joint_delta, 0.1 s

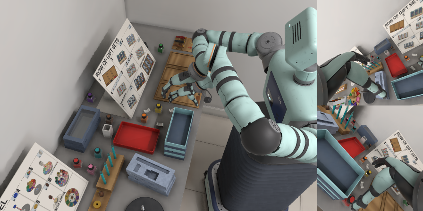R joints 70 48 -58 132 98 -141 152, 429 -117 155, 0 0 -100, 97 -23 0, 81, tips 12 -20 99, 18 98 99, 3 99 100. L joints 130 47 -84 104 119 -99 115, 471 6 374, 0 0 -100, -100 0 0, 81, tips 13 10 103, 18 -89 104, 3 -90 105. Torso joints 236. Base. Camera 566 646 1142, -2 -61 -79, -100 4 0

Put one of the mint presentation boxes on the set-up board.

R594421410418504528566500t500501500i500500500m500500500 L499500500501499501500500 B500500500
